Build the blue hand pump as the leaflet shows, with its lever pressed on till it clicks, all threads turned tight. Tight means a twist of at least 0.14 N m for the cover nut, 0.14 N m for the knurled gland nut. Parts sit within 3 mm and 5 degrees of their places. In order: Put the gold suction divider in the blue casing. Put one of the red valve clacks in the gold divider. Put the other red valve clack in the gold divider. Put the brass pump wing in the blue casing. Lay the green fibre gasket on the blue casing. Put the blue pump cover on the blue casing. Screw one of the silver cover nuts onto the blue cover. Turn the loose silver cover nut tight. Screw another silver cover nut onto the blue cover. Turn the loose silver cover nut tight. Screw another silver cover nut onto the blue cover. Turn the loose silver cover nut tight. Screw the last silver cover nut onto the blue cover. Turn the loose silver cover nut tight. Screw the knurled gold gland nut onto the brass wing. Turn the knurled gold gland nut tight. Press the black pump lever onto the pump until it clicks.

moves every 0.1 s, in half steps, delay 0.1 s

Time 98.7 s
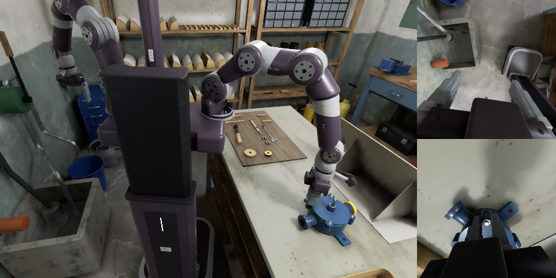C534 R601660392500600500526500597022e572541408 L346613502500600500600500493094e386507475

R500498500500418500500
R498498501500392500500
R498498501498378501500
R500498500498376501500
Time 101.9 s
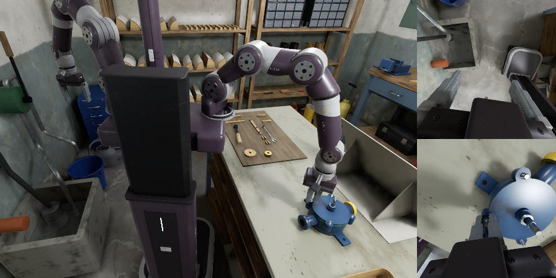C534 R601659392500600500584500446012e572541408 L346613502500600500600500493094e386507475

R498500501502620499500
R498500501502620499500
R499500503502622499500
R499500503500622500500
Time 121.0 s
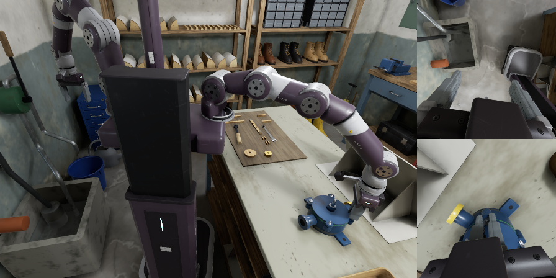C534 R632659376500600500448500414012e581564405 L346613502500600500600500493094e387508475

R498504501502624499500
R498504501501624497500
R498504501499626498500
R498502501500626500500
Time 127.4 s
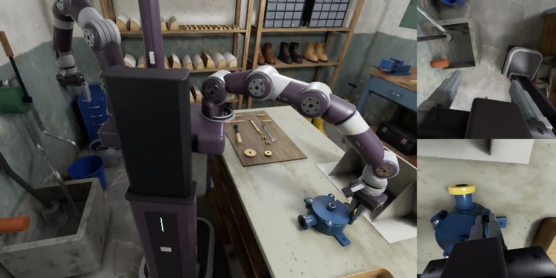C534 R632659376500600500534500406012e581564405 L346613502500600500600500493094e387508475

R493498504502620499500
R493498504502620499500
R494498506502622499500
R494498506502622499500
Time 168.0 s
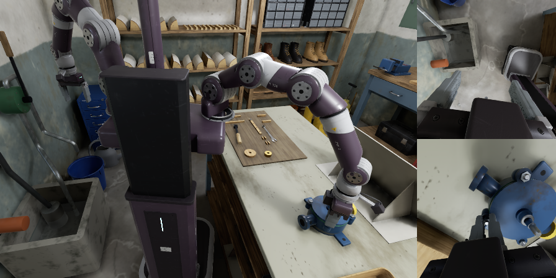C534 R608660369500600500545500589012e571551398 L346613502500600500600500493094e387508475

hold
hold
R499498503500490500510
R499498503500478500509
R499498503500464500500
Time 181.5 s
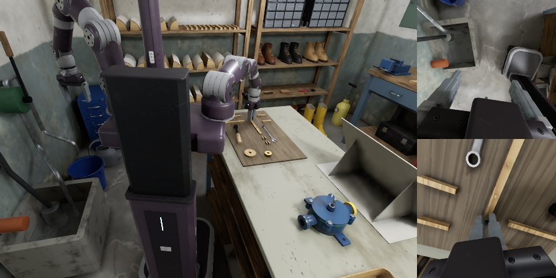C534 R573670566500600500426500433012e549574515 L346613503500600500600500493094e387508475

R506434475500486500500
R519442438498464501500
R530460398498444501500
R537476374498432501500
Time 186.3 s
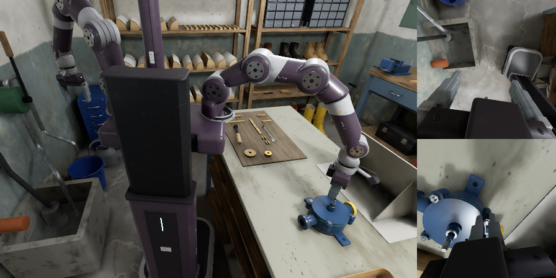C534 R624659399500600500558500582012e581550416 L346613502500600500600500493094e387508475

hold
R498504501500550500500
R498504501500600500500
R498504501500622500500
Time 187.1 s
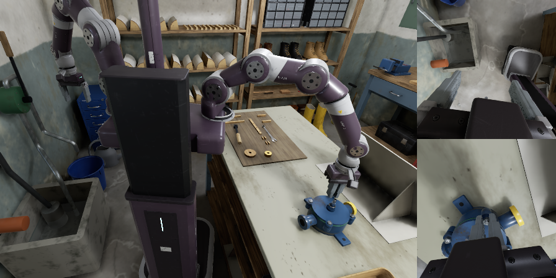C534 R624659399500600500599500483012e581550416 L346613502500600500600500493094e387508475

R498504501502626499500
R498504501502626499500
R498504501499626498500
R498504501500626500500
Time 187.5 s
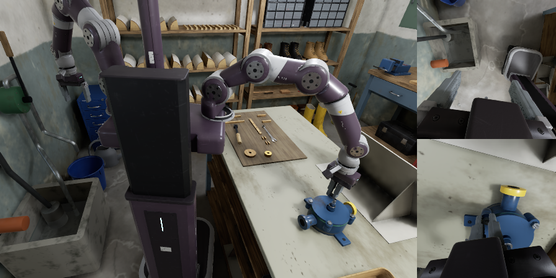C534 R624659399500600500548500412012e581550416 L346613502500600500600500493094e387508475

R498504501502626499500
R498504501502626499500
R498504501502624499500
R498504501500624500500
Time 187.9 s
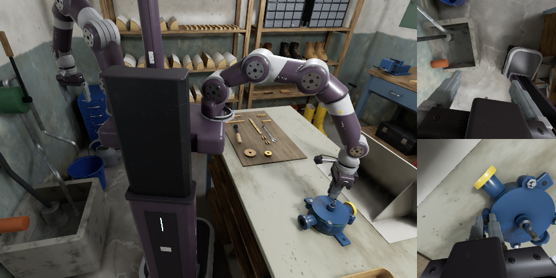C534 R624659399500600500461500408012e581550416 L346613502500600500600500493094e387508475

R498504501500626500500
R498504501501626497500
R498504501501626497500
R498504501502624499500
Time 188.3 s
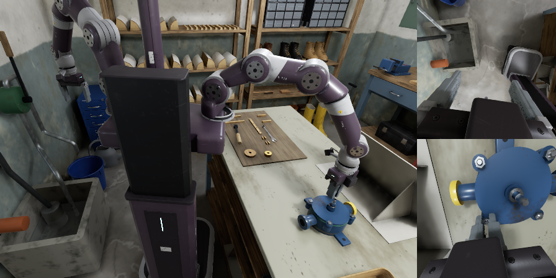C534 R624659399500600500407500463012e581550416 L346613502500600500600500493094e387508475

R498504501502626499500
R498504501502626499500
R498504501500626500500
R498504501500624500500
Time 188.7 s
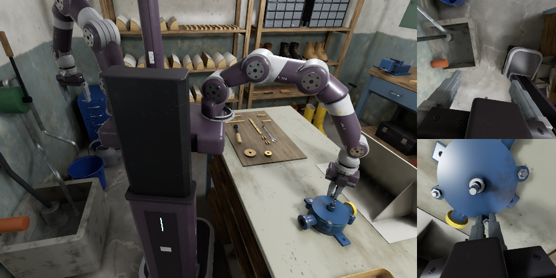C534 R624659399500600500419500559012e581550416 L346613502500600500600500493094e387508475

R498504501501624497500
R498504501499626498500
R498504501500618500500
R498504501500576500500
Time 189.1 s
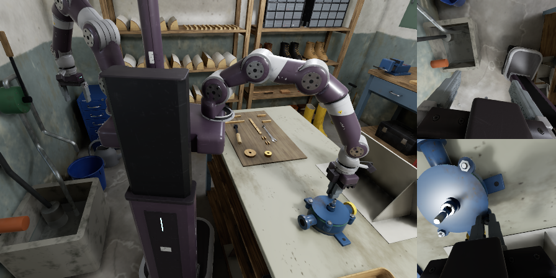C534 R624659399500600500495500600012e581550416 L346613502500600500600500493094e387508475

R498504501500530500500
hold
hold
R498504501500490500510
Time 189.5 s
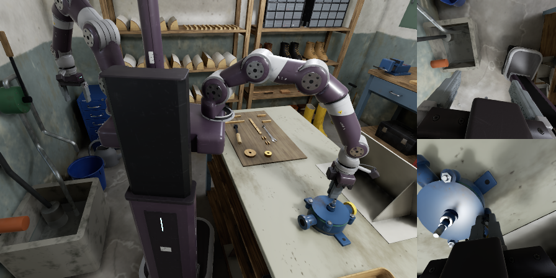C534 R624659399500600500518500598012e581550416 L346613502500600500600500493094e387508475

R498504501500478500509
R498500501500464500500
R498498501500448500500
R498498501500420500500
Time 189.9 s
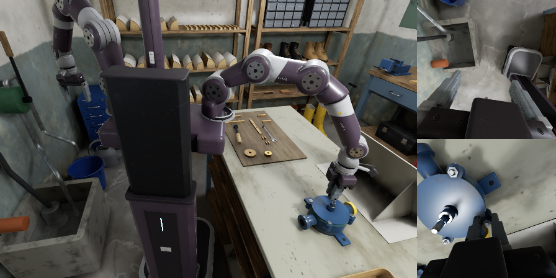C534 R624660399500600500498500600021e581551416 L346613502500600500600500493094e387508475

R498498501498392501500
R500496500498378501500
R501498502500376500500
R500498500500376500500
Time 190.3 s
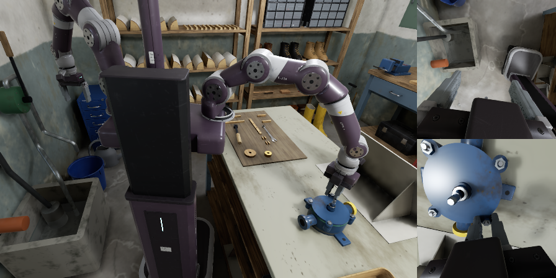C534 R624660399500600500437500578021e581551416 L346613502500600500600500493094e387508475

R498498501500376500500
R498498501499376503500
R498498501499374503500
R498498501498374501500
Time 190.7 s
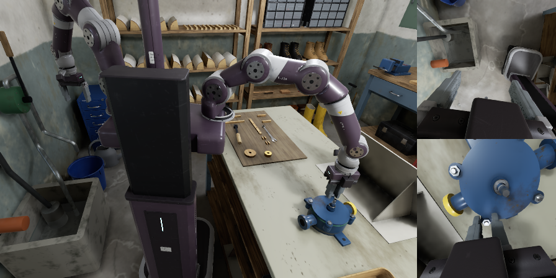C534 R624660399500600500401500489021e581551416 L346613502500600500600500493094e387508475

R498498501500376500500
R498498501500376500500
R500496500500376500500
R500496500498376501500
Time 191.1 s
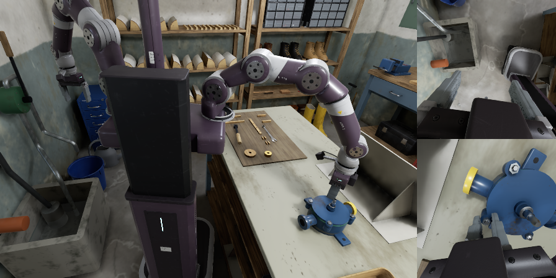C534 R624660399500600500447500415021e581550416 L346613502500600500600500493094e387508475

R501498502498376501500
R499498503498376501500
R498498501498376501500
R498498501498376501500
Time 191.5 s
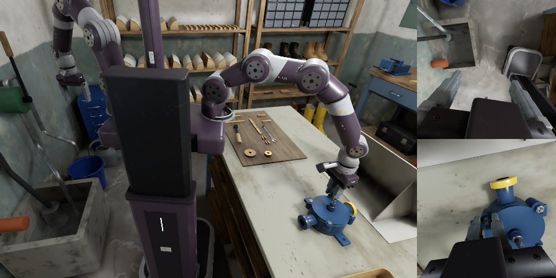C534 R624659399500600500533500406021e581550416 L346613502500600500600500493094e387508475

R498498501498374501500
R498498501499374503500
R500496500501376502500
R500498500500376500500
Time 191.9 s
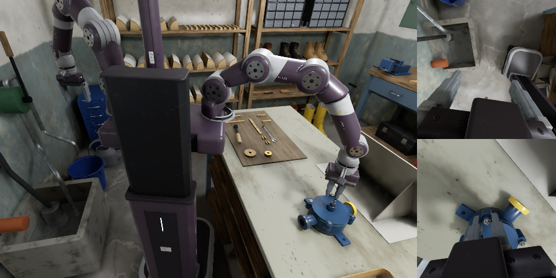C534 R624659399500600500595500468021e581550416 L346613502500600500600500493094e387508475

R498498501500384500500
R498498501500426500500
R498498501500472500500
hold
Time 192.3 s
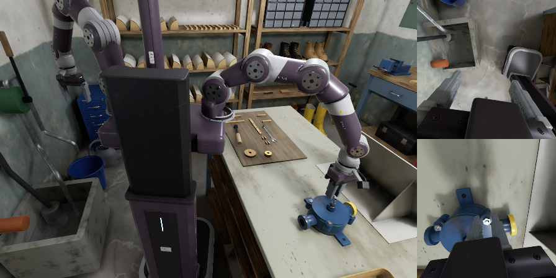C534 R624659399500600501594500533021e581550416 L346613502500600500600500493094e387508475

hold
R501498502499548498479
R501498502499596498500
R498498501500620500500
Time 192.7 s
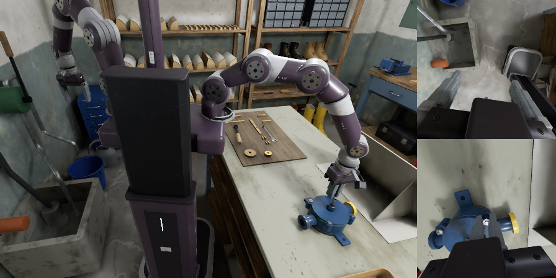C534 R624659399500600500599500512012e581550416 L346613502500600500600500493094e387508475

R498498501500622500500
R498498501500620500500
R498498501501620497500
R498498501501620497500
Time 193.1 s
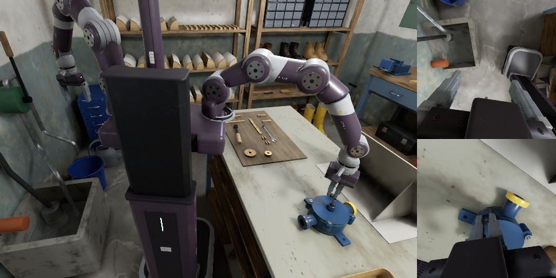C534 R624659399500600500580500440012e581550416 L346613502500600500600500493094e387508475

R498498501502622499500
R498498501500622500500
R498498501500620500500
R498498501502620499500
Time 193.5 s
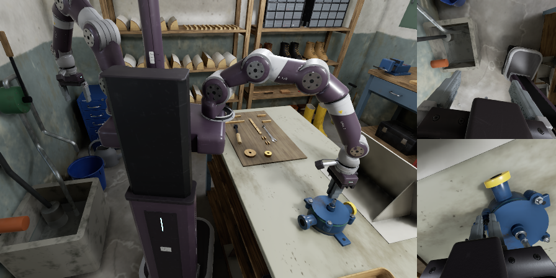C534 R624659399500600500494500400012e581550416 L346613502500600500600500493094e387508475

R498498501501620497500
R498498501501622497500
R498498501502620499500
R498498501502620499500
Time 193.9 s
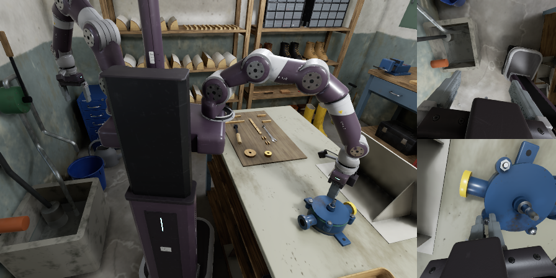C534 R624659399500600500420500440012e581550416 L346613502500600500600500493094e387508475

R498498501501622497500
R498498501499622498500
R498498501499620498500
R499498503501620497500
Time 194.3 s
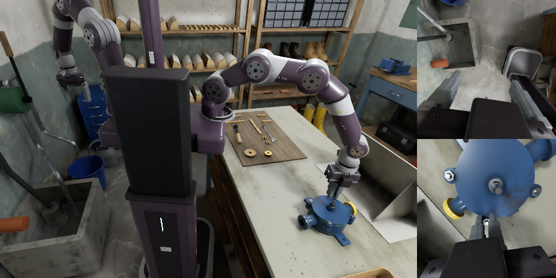C534 R624659399500600500401500512012e581550416 L346613502500600500600500493094e387508475

R499498503501620497500
R499498503501620497500
R498498501502620499500
R498498501502620499500
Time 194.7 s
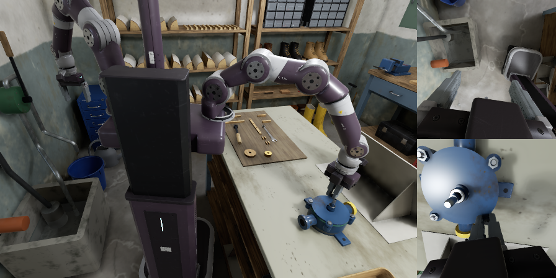C534 R624659399500600500445500584012e581550416 L346613502500600500600500493094e387508475

R498498501499614498500
R498498501499572498500
R498498501500528500500
hold
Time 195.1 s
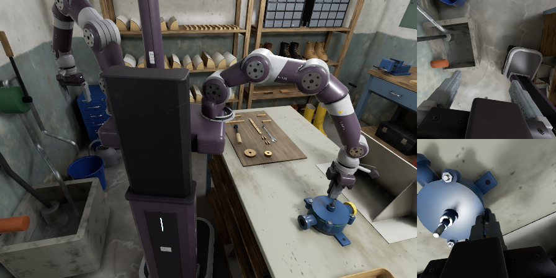C534 R624659399500600500516500599012e581550416 L346613502500600500600500493094e387508475

hold
R498498501500490500510
R498498501500478500509
R498498501500462500500
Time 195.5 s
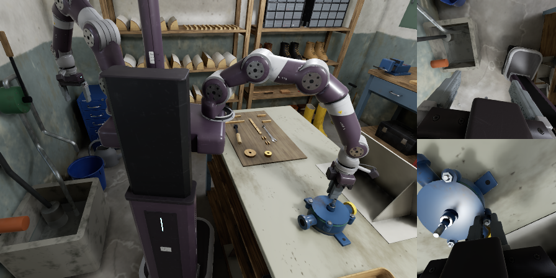C534 R624659399500600500514500599021e581550416 L346613502500600500600500493094e387508475

R501498502500446500500
R501498502500418500500
R498498501498392501500
R498498501498380501500
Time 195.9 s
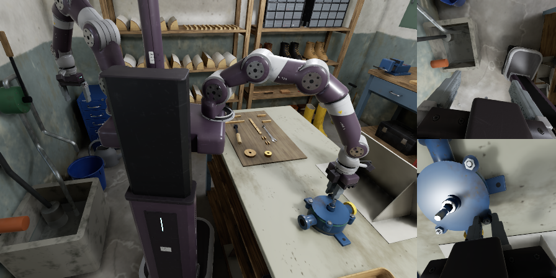C534 R624659399500600500466500594021e581550416 L346613502500600500600500493094e387508475

R498498501500376500500
R500498500501376502500
R500500500500376500500
R498500501500376500500
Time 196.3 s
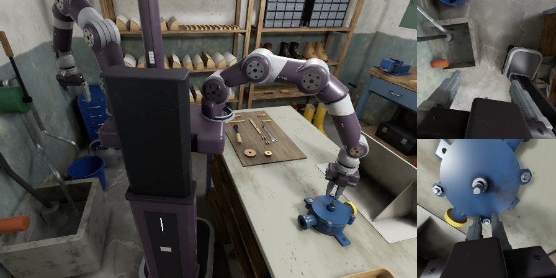C534 R624659399500600500406500533021e581550416 L346613502500600500600500493094e387508475

R498498501498376501500
R498498501498376501500
R500498500498376501500
R498498501499376503500
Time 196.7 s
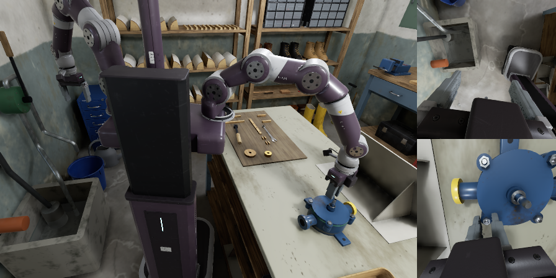C534 R624659399500600500410500456021e581550416 L346613502500600500600500493094e387508475

R498498501499374503500
R498498501500374500500
R500498500500376500500
R500498500500376500500
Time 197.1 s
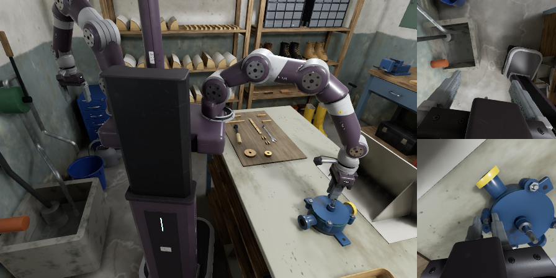C534 R624659399500600500490500401021e581550416 L346613502500600500600500493094e387508475

R501498502498376501500
R499498503498376501500
R498498501498376501500
R498498501498374501500
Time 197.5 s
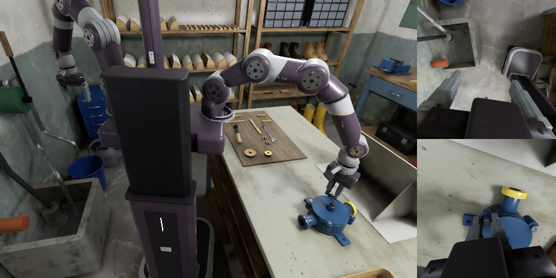C534 R624659399500600500571500430021e581550416 L346613502500600500600500493094e387508475

R498498501500374500500
R498500501500376500500
R500500500498384501500
R500498500498426501500
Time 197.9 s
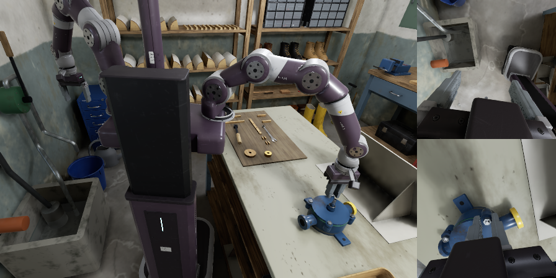C534 R624660399500600500599500512021e581550416 L346613502500600500600500493094e387508475

R500498500500472500500
R498498501
hold
hold
hold
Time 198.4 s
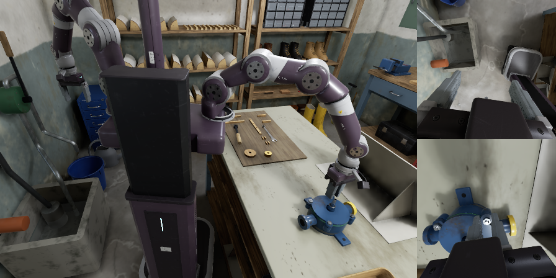C534 R624659399500600500594500534021e581550416 L346613502500600500600500493094e387508475

R498498501500548500479
R498498501500596500500
R498498501500620500500
R498500501502620499500
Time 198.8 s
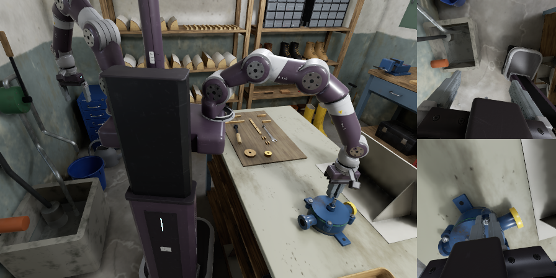C534 R624659399500600500600500491012e581550416 L346613502500600500600500493094e387508475

R498500501501622497500
R498500501500620500500
R498500501500620500500
R498500501500620500500
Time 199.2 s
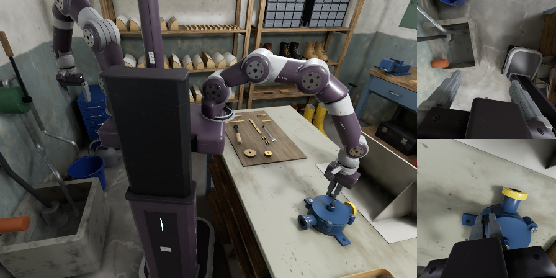C534 R624659399500600500557500418012e581550416 L346613502500600500600500493094e387508475

R498500501502620499500
R498500501502620499500
R498500501502622499500
R498500501502622499500
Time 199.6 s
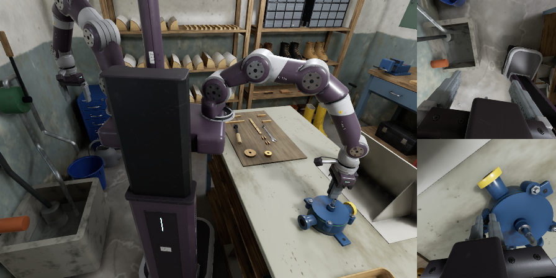C534 R624660399500600500473500404012e581550416 L346613502500600500600500493094e387508475

R498500501502620499500
R498500501501620497500
R498500501499620498500
R498500501500620500500
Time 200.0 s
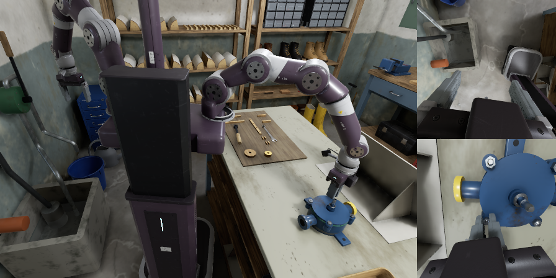C534 R624660399500600500409500459012e581550416 L346613502500600500600500493094e387508475

R498500501502620499500
R498500501501622497500
R498500501501622497500
R498500501500620500500
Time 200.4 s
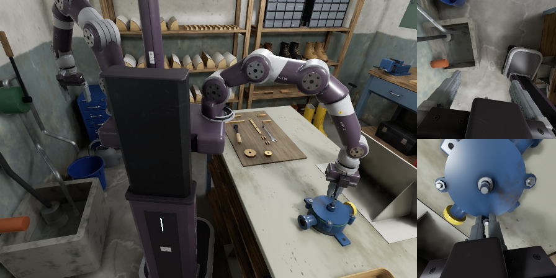C534 R624660399500600500410500543012e581550416 L346613502500600500600500493094e387508475

R498500501500620500500
R498500501500620500500
R498500501501620497500
R498500501501612497500
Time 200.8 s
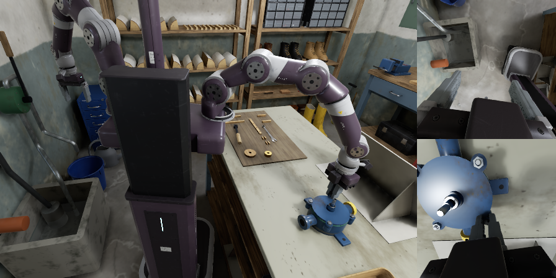C534 R624660399499600500465500594012e581551416 L346613502500600500600500493094e387508475

R498500501500572500500
R498498501500530500500
hold
hold
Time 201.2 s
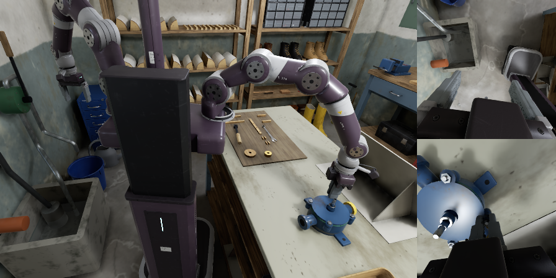C534 R624660399500600500519500598012e581550416 L346613502500600500600500493094e387508475

R498498501500484500510
R498498501500464500509
R498498501500442500500
R501498502500424500500
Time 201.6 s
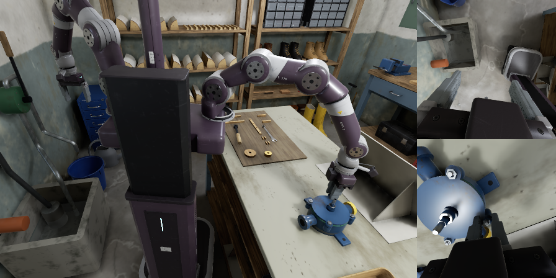C534 R624660399500600500507500600021e581550416 L346613502500600500600500493094e387508475

R501498502498402501500
R500498500498386501500
R498498501500378500500
R498498501500376500500
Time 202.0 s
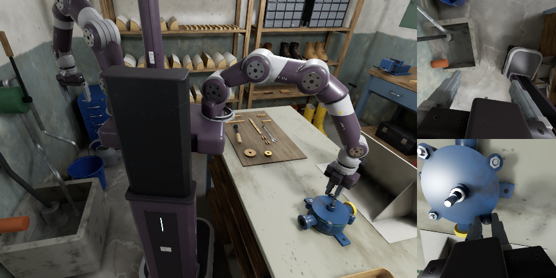C534 R624660399500600500434500575021e581550416 L346613502500600500600500493094e387508475

R498498501498376501500
R500500500498376501500
R500500500499376503500
R500498500501376502500
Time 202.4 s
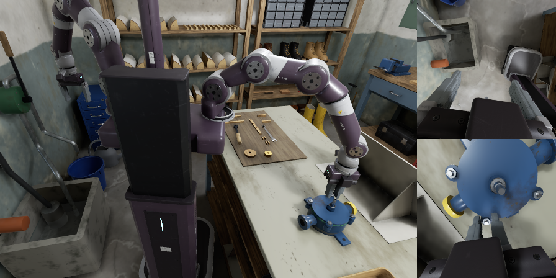C534 R624660399500600500400500496021e581550416 L346613502500600500600500493094e387508475

R498498501500376500500
R498498501500376500500
R498498501498374501500
R500498500498382501500
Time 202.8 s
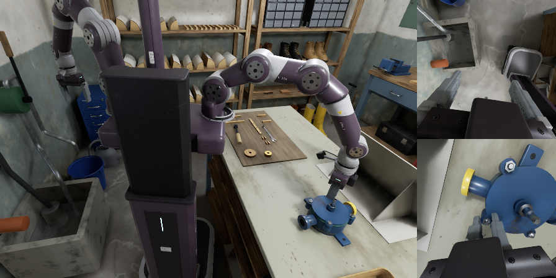C534 R624660399500600500441500419021e581550416 L346613502500600500600500493094e387508475

R499498503498426501500
R498498501500472500500
hold
hold
